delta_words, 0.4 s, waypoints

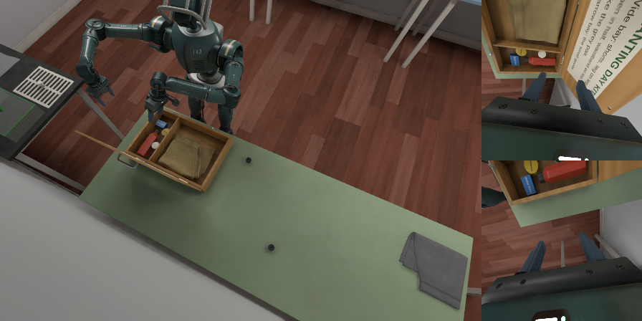R -731 1089 847, 1 100 -1, -44 0 -90, 66. L -420 1001 674, -34 92 -20, -40 -34 -85, 59. Base. Camera 2235, -1 91 40, 100 1 0

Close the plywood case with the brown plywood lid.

R right 0 L right 13 up 28 near 78 tipnear 9 ccw 2 tipright 1 B500500500
